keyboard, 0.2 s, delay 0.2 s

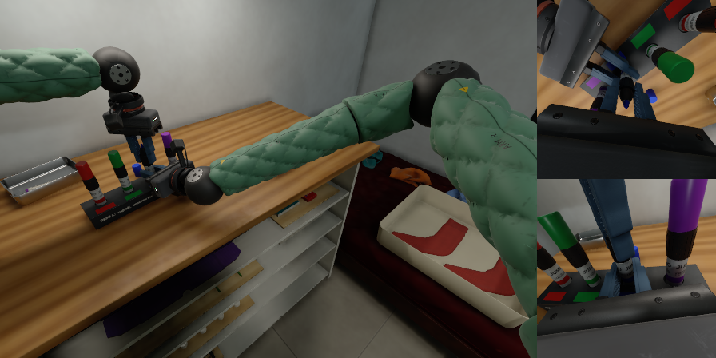R -315 381 547, -84 17 52, 53 0 85, 20. L -313 336 545, 0 100 0, -99 0 13, 23. Base. Camera 437, 0 60 80, 100 0 0

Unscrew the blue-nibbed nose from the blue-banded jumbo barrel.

R> x20 L> q24 x23
